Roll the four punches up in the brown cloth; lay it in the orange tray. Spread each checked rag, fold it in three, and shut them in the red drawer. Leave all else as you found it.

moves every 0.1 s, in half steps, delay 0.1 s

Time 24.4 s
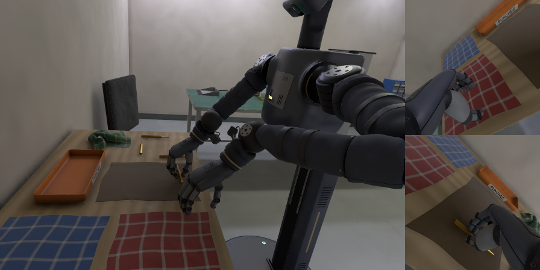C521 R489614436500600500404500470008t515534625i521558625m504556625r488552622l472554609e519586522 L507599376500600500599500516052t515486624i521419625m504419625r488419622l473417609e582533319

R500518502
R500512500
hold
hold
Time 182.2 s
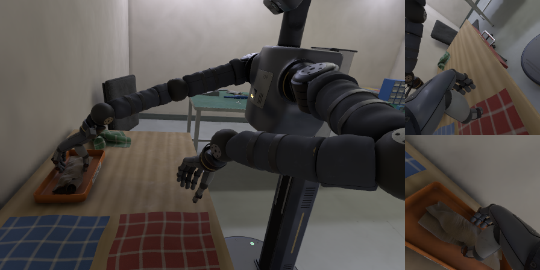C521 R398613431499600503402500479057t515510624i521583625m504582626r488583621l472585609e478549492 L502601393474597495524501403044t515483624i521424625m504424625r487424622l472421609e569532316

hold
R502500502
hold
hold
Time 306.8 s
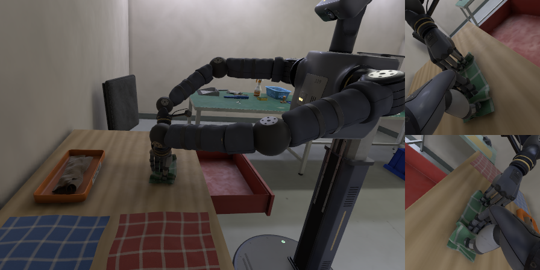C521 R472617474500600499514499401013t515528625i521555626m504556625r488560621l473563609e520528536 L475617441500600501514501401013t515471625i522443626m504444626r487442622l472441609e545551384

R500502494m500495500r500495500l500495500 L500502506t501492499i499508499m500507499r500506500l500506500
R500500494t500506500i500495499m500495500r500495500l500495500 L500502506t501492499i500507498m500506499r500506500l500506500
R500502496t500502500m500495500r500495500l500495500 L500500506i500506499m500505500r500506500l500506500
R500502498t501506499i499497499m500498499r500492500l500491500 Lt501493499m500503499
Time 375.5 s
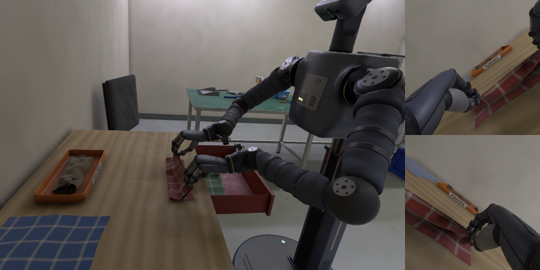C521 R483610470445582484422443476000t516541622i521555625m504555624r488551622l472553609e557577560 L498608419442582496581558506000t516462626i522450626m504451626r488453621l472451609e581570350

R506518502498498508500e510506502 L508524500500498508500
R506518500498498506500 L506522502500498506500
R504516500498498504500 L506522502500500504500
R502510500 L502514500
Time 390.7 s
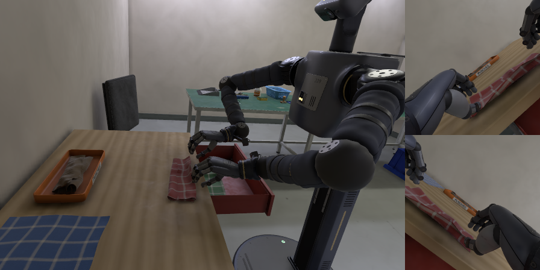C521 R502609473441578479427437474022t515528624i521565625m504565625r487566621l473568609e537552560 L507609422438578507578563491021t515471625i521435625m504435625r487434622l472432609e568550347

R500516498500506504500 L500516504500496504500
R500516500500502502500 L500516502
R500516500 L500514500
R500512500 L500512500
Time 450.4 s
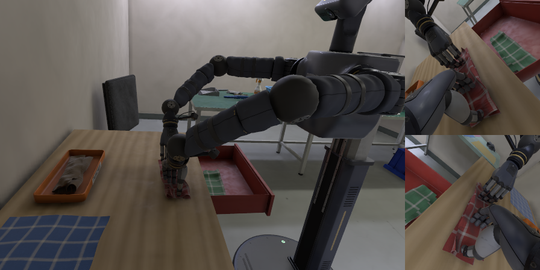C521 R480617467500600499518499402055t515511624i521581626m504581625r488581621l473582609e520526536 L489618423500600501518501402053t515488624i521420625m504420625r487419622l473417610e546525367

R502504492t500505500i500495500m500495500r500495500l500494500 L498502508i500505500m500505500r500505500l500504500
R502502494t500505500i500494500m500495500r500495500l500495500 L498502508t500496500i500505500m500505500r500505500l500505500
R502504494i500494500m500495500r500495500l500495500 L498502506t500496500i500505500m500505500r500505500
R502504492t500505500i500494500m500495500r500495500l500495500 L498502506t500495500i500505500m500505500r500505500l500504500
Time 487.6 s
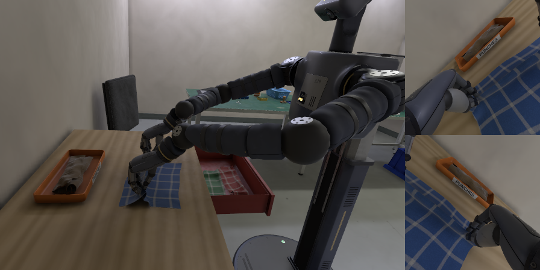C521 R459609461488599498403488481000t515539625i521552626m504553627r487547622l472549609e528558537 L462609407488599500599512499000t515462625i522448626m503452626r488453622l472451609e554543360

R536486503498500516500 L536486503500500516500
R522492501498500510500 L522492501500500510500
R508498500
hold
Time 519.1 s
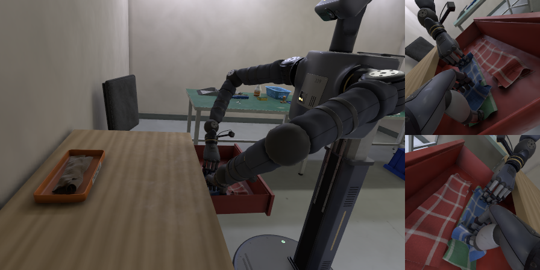C521 R525646500500600498511498401003t515532626i521550626m504550627r487547622l472549609e546544575 L529646457498599517510517402058t515489625i521416625m504416625r487416622l472414609e550550370

R498496500i499490496
R498490502
R498488506
R498490510
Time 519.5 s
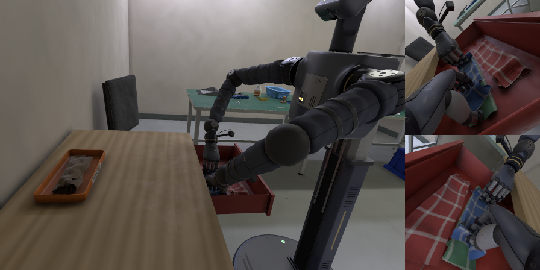C521 R525645501500600498511498401002t515533626i520550625m504550627r487548622l472549609e546543576 L529646457498599517510517402058t515490624i521416625m504416625r487416622l472414609e550550370

R494492518
R491494526
R491496532 Lt501501501
R489496536
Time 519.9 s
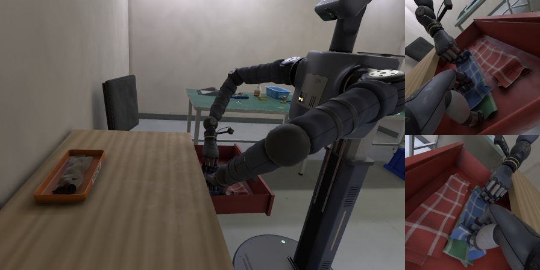C521 R524643504500600498511498401002t515533626i520550625m504550627r487548622l472549609e549542578 L529646457498598517510517402058t515490624i521416625m504416625r487416622l472414609e550551370

R489498534
R491500530 Lm500501500
R493502530 Lt500501500m500505500
R491502530 Lm500509499
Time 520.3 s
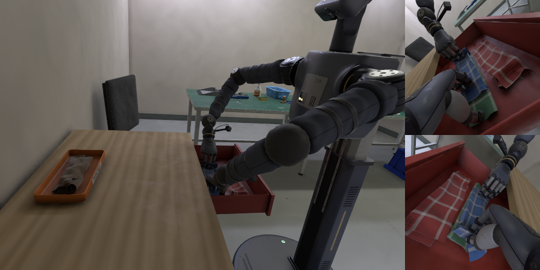C521 R522642511500600498511498401002t514533626i520549625m504551627r487548623l472549609e552541581 L529646457498598517510517402062t515490625i521416625m504411626r487416622l472414609e550550370

R491504530 Lm500513499
R493504528 Lt500499500m500517498
R498502514 Lm500504500
Lm500498500
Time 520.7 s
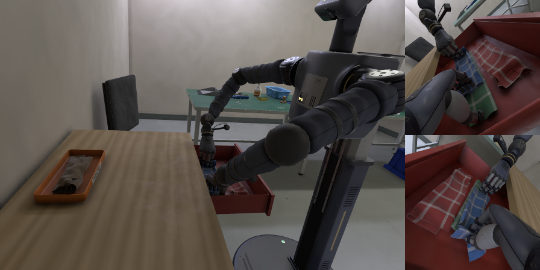C521 R520643517500600498511498401002t514534626i520550625m504551627r487548622l472549609e554541583 L529646457498599517510517402056t515490624i521416625m504419625r487416622l472414609e550550370

Lm500496501
R500500500
hold
L500500500
R498500506498500500500 L496494500500500500500t500502500
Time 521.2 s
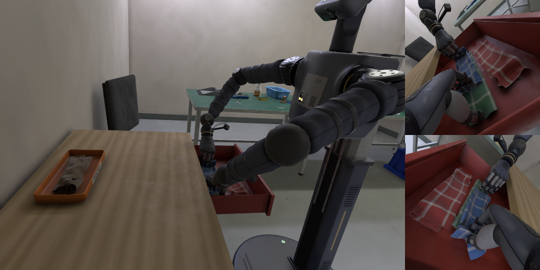C521 R520643518500600498511498401002t514534626i520550625m504551627r487548622l472549609e555541583 L529646457498599517510517402057t515489624i521416625m504417626r487416622l472414609e550550370

R498500508496500500500 L494490502498500500500
R500500508494500498500 L494490506496500500500t500501500
R500502506492500498500 L496492512496500500500
R498508504490500500500 L496496518492500500500t500499500
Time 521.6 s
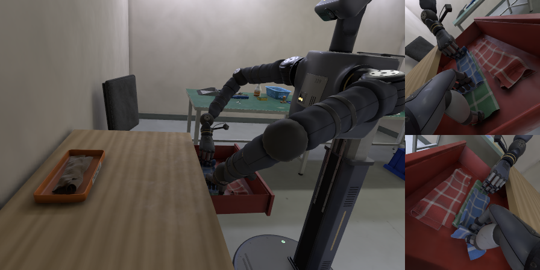C521 R520643519501600496511495401002t514534626i520550625m504551627r487548622l472549609e556542583 L528645457498599515510516402059t515491624i521416625m504417626r487416622l472414609e548548371

R498510500490500500500 L495498522488500498500
R500512498492500500500 L495498520488500498500
R500512498492500500500 L498502514490500500500
R500512496494500500500 L500506506490500500500
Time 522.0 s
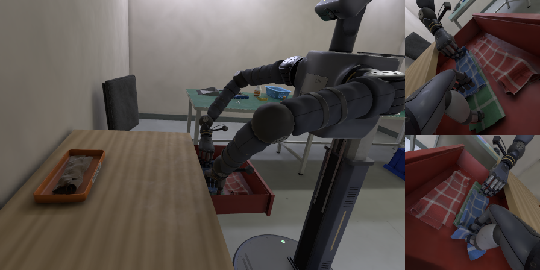C521 R520645519501599489511489401001t514534626i520550625m504551627r487548622l472549609e557545583 L527644461499600509510509401058t515490624i521416625m504417626r487416622l472414609e542541381

R502510494496500500500 L500510502492500500500
R502512494 L498512500494500500500
R502512494498500498500 L500514500
R502510496 L500510502
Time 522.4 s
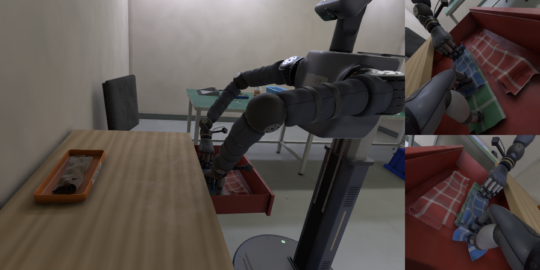C521 R520646518501599485511485402001t514534626i520550625m504550627r487548622l472549609e557547582 L527646462500600503511503401058t515490624i521416625m504417626r487416622l472414609e540538388

hold
Lr500500499
Lm500499500
Rt502523492i500493497m500493496r501500499
Rt502513495i501501499m500501498r500507500l498506501
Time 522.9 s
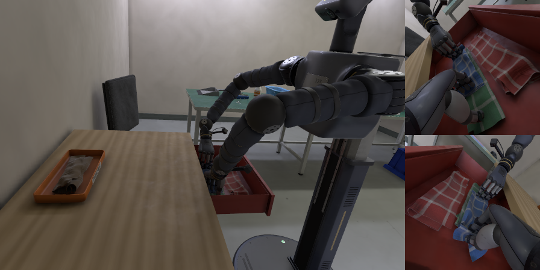C521 R520647517501599484510484402001t514533626i520550625m504550627r487548622l472549609e557548582 L527647462500600502511502401058t515490624i521417625m504417625r487417621l472414609e540539388

R500506504t501498498i501513501m500511500r500515501l498518501
Rt501489499i500521501m501520500r500525502l499520500
R500504504t500487500i500519500m501519500r500518500l501517499
R500502506i500518498m501517499 Li500501500
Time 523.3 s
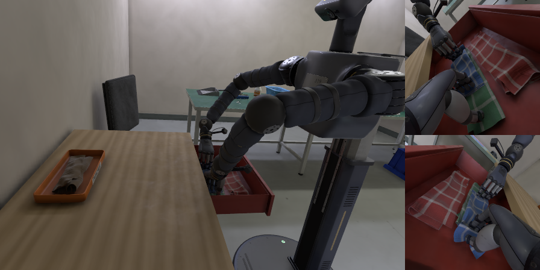C521 R520647518502599484510484402012t515532624i521559626m504559626r487562623l470564610e557548582 L527647462500600502511502401058t515490624i521417625m504417625r487416621l472414609e540539388

R500500508t500493500i500511497m500511499r500502498l502505499 Lm500498500
R500502510t500495500i500502499m500507499
R500502510t500496500i500497501m500499500
R500500508t500503500i500501501m500500501
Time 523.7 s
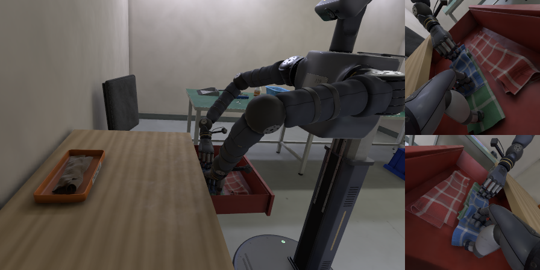C521 R520647519502599485510484402039t515523624i521576624m504576624r487572622l473574609e557548582 L527647462500600502511502401058t515490624i521417625m504417625r487416621l472414609e540539388

R500500508t501511498i500499500m500498500
R500502506t501518496i500497499m500498499
R498500504t501517496i500494499m500496499 Lm500499501
R498500502t501510498l500499500
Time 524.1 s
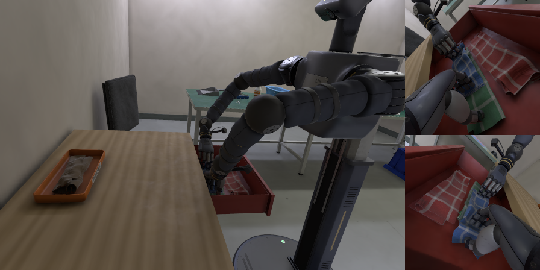C521 R520647521502599485510485402028t516531622i521573625m505575624r487572621l473574609e558547583 L527647462500600502511502401058t515490624i521417625m504416625r487416621l472414609e540539388

Rt500502500r500498500l500498500
R500500500t499497502i500500501m500499501r500497500l500497500
Rt499494503i500502501
Rt499494503r500498500l500498500
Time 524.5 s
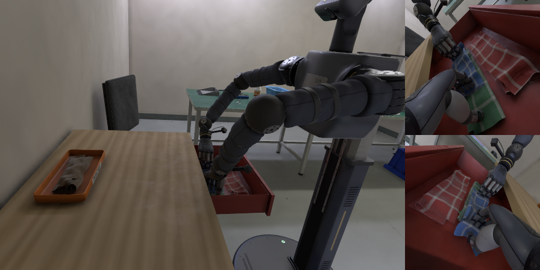C521 R520647521502599485510484402016t516540621i521570624m505572624r487570621l473572609e558547583 L527647462500600502511502401058t515490624i521417625m504417625r487416621l472414609e540539388

Ri500501500r500498500l500497500
Rm500499500r500497500
Rt500499500
Rt500499500 Li501500500
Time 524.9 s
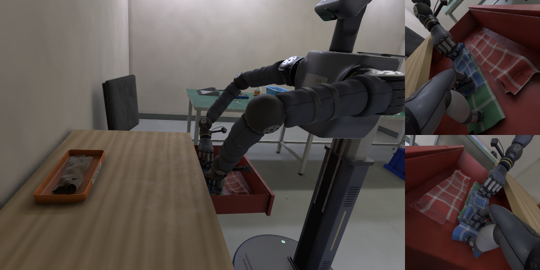C521 R520647521502599485510484402022t515534624i521571625m505571625r487567621l473569609e558547583 L527647462500600502511502401058t515490624i521417625m504417625r487416621l472414609e540539388

R500502502496500500500t500498500
R500504502488500500500
R500504504486500500500
R500504506490500500500
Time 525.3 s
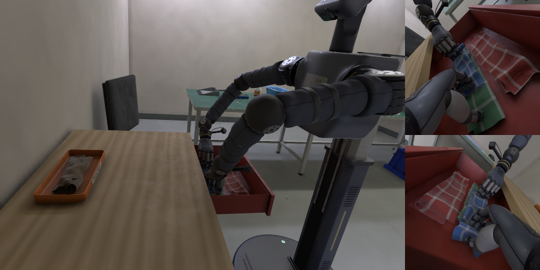C521 R519647521502598479510479403023t515533624i521571625m505570625r487566621l473569609e558549583 L527647462500600502511502401058t515490624i522417625m504417625r487416621l472414609e540539388

R500506510 Li499500500
R500504518498500498500
R499504526
R497504528
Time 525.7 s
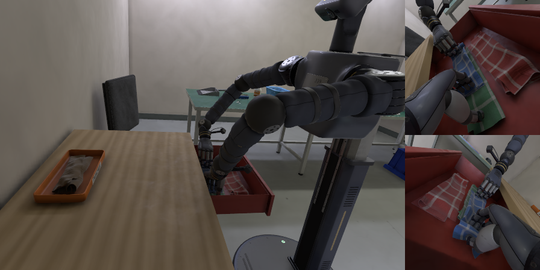C521 R519648524503597475510475404021t515535623i521571625m505571625r487566621l473569609e559550583 L527647462500600502511502401058t515490624i521417625m504416625r487416621l472414609e540539388

R497504530 Lm500499500
R497504528
R497504526
R497504524t500496501
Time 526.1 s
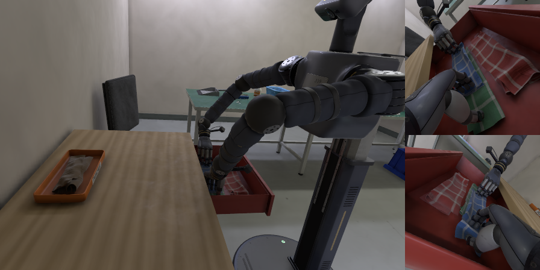C521 R519648529503597475510475404021t515535623i521571625m505571625r487566622l473569609e560550584 L527647462500600502511502401059t515490624i521416625m504416625r487416621l472414609e540539388

R499504520 Li501501500m500501500
hold
R500504504
Li500501500
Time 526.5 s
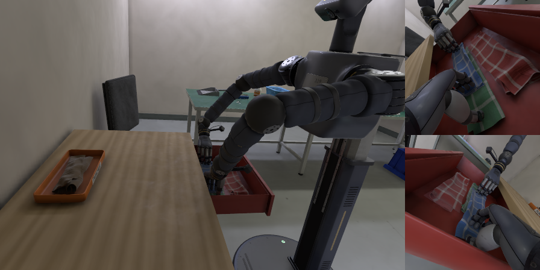C521 R518648532503597475510475404021t515535623i521571625m505571625r487566622l473569609e561549584 L527647462500600502511502401058t515490624i521416625m504416625r487416621l472414609e540539388

hold
R500502502502500500500 L500500500
R500498502504500500500t500494501i500499500m499499500r500501500l500501500 L500498500i500502500
R500494500t500492501i500498500m499498500r500502500l500502500 L500492500
R500486498502500500500t500492501i500497500r500503500 L500486498m500501500
R502480498m500498500 L502480498i500499500
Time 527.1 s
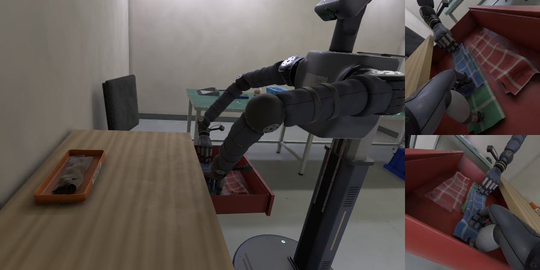C521 R518647532503597477510477403025t515530624i521571625m504570625r487567622l473569609e561549584 L527647462500600502511502401058t515490624i521418625m504416625r487416621l472414609e540538388

R502474496 L502474498
R504468494498504500500 L504466494500496500500
R508460492496506500500 L508454488502494500500
R512452492494508500500 L514442482504492500500
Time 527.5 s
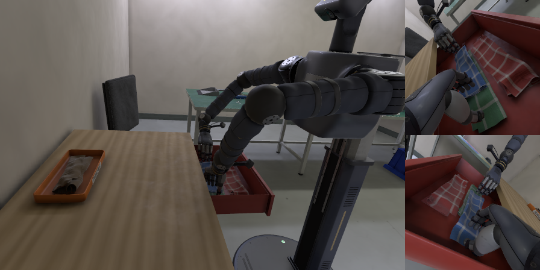C521 R519642532502597477509477403028t515526624i521568625m504568625r487569622l473570609e563545587 L527641461500600502512502401058t515490624i521417625m504417625r487416621l472414609e539532388

R512446490492512500500 L517436476506488500500
R512448492490512500500 L515436472506486500500
R514454496490512500500 L513442470504488500500
R512460500490514500500 L513450468504488500500
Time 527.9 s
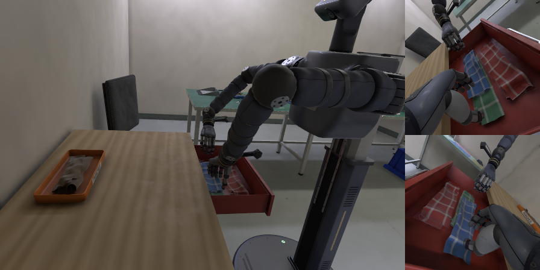C521 R521631530500596472502472404028t515526624i521568625m504568625r487569622l473570609e569538591 L530628457499600506520506402058t515490624i521417625m504417625r487416621l472414609e541520380

R512466502490516500500 L513454466506486502500e519456462
R512468502488516502500 L513456460506484502500e523458459
R512468504488516502500 L513458456506482500500e529466451
R514472504488518502500 L513460452506482500500e538474439
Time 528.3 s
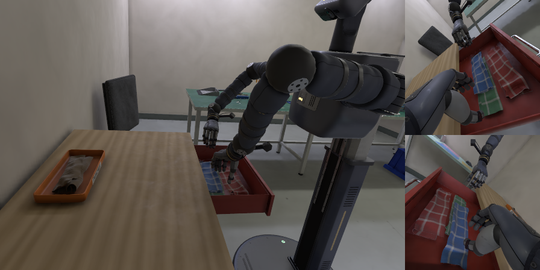C521 R524622530496593464491464407028t515526624i521568625m504568625r487569622l473570609e575533595 L533617449497599510530510405058t515490624i521417625m504417625r487416621l472414609e545510372

R514474502486520502500 L511462446506482502500e546484431
R514474502486520504500 L512464442506480504500e556492421
R514476502486522504500 L514468440506478502500e568504412
R512484502488518504500 L511476450504482502500e562508428
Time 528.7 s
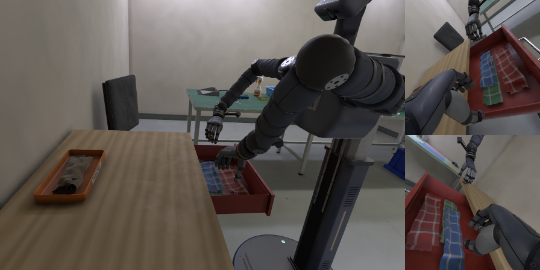C521 R526616530489589456479455413028t515526624i521568625m504568625r487569622l473570609e582527597 L535608438493599514544515411058t515490624i521417625m504417625r487416621l472414609e555506356

R506492502494510502500 L507488474502490500500
hold
hold
R500502500 L498500502
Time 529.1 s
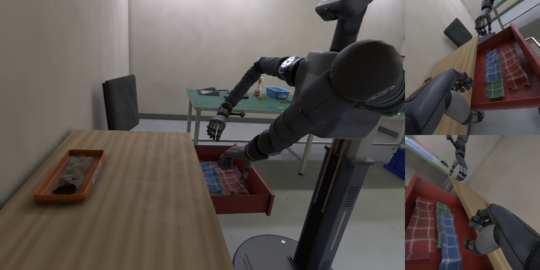C521 R528614531484587453472450418028t515526624i521568625m504568625r487569622l473570609e584525598 L537605431491598515551518416058t515490624i521417625m504417625r487416621l472414609e563507347

R508496500496502502500t500492500i500508500m500508500r500508500l500508500
R520488505488512506500t500491500i500509500m500509500r500509500l500509500
R528486509482520508500
R534488511482522508500
